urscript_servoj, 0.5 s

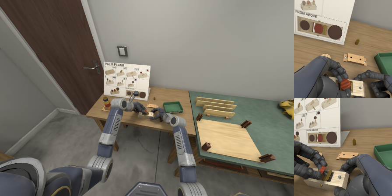R joints -31 19 24 81 27 -51 17, 566 21 21, 7 72 -69, 100 -8 1, 32, tips 16 26 124, 24 72 125, 7 73 125, -10 43 56, -22 41 51. L joints 6 27 -11 86 26 -76 45, 571 75 58, -3 -71 -70, -90 -28 32, 21, tips 15 -29 124, 24 -65 125, 6 -65 125, -10 -40 65, -21 -39 58. Torso joints 619. Base. Head 6 43. Camera 116 9 625, 73 8 -68, 11 -99 0
servoj([-0.5418, 0.3286, 0.4248, 1.4176, 0.4785, -0.8964, 0.3016]) # right
rq_move(170) # right
set_thumb([0.016, 0.026, 0.124]) # right
set_index([0.024, 0.072, 0.125]) # right
set_middle([0.007, 0.073, 0.125]) # right
set_ring([-0.010, 0.043, 0.056]) # right
set_little([-0.022, 0.041, 0.051]) # right
servoj([0.1116, 0.4661, -0.1918, 1.4957, 0.4566, -1.3340, 0.7832]) # left
rq_move(200) # left
set_thumb([0.015, -0.029, 0.124]) # left
set_index([0.024, -0.065, 0.125]) # left
set_middle([0.006, -0.065, 0.125]) # left
set_ring([-0.010, -0.040, 0.065]) # left
set_little([-0.021, -0.039, 0.058]) # left
set_torso([0.619])
set_base([0.000, 0.000, 0.0000])
set_head([0.1056, 0.7514])

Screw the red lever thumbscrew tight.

servoj([-0.5405, 0.3280, 0.4251, 1.4131, 0.4811, -0.8971, 0.2968]) # right
rq_move(210) # right
set_thumb([0.019, 0.058, 0.112]) # right
set_index([0.021, 0.054, 0.121]) # right
set_middle([0.006, 0.059, 0.121]) # right
set_ring([-0.011, 0.043, 0.056]) # right
set_little([-0.021, 0.041, 0.052]) # right
servoj([0.2513, 0.4417, -0.1723, 1.2952, 1.0907, -1.1717, -0.3534]) # left
rq_move(244) # left
set_thumb([0.016, -0.041, 0.120]) # left
set_index([0.023, -0.059, 0.124]) # left
set_middle([0.006, -0.060, 0.123]) # left
set_ring([-0.010, -0.040, 0.059]) # left
set_little([-0.021, -0.040, 0.054]) # left
set_base([0.000, 0.000, 0.0001])
set_head([0.1042, 0.7514])
